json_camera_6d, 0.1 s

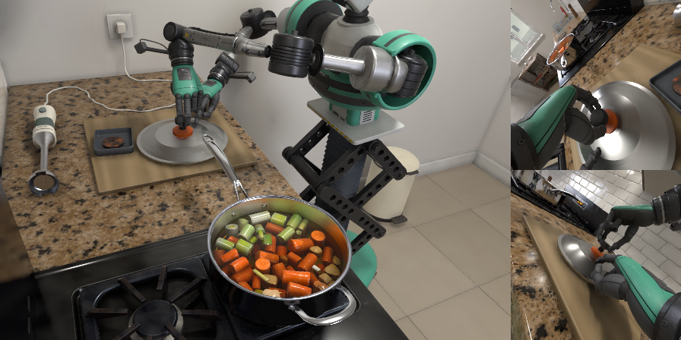R -162 -148 1236, -25 96 15, -35 6 -94, 0, tips 33 78 95, 29 111 121, 5 40 64, -10 37 59, -22 37 54. L -199 -142 1097, -6 82 57, -30 -56 77, 32, tips 16 -23 124, 23 -70 125, 6 -70 125, -10 -43 56, -22 -42 51. Base. Camera 1521, 7 -82 -57
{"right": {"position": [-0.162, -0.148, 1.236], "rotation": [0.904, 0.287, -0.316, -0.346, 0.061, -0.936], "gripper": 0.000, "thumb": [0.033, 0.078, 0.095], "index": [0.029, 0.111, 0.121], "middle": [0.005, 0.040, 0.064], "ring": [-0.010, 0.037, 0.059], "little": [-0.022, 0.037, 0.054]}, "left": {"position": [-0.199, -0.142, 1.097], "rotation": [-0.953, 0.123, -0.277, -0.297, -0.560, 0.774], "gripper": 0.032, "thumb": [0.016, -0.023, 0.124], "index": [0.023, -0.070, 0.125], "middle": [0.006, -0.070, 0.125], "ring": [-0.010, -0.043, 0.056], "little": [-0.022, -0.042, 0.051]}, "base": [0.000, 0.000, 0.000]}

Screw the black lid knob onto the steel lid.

{"right": {"position": [-0.163, -0.147, 1.237], "rotation": [0.904, 0.288, -0.317, -0.349, 0.068, -0.935], "gripper": 0.000, "thumb": [0.033, 0.079, 0.094], "index": [0.029, 0.109, 0.122], "middle": [0.005, 0.040, 0.064], "ring": [-0.010, 0.037, 0.059], "little": [-0.022, 0.037, 0.055]}, "left": {"position": [-0.200, -0.140, 1.098], "rotation": [-0.996, -0.090, 0.016, 0.064, -0.570, 0.819], "gripper": 0.017, "thumb": [0.019, -0.056, 0.112], "index": [0.021, -0.053, 0.120], "middle": [0.006, -0.055, 0.119], "ring": [-0.011, -0.043, 0.056], "little": [-0.021, -0.041, 0.052]}, "base": [0.000, 0.000, 0.000]}
